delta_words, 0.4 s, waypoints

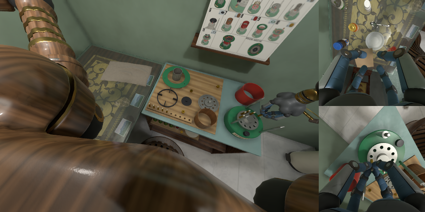R 659 614 240, -1 100 0, -95 -1 31, 7, tips 0 -13 179, 14 0 179, 0 13 179, -13 0 179. L -695 345 171, 0 100 0, 76 0 65, 50, tips 0 35 179, 35 0 178, 0 -35 178, -35 0 178. Base. Camera 1556, 0 91 42, 100 0 0

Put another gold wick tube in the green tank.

R right 3 down 26 tipaway 0 close 7t500509495i489501494m499487492r512499493 L left 1 cw 1 open 1i500500500m500500500r500500500 B500500500
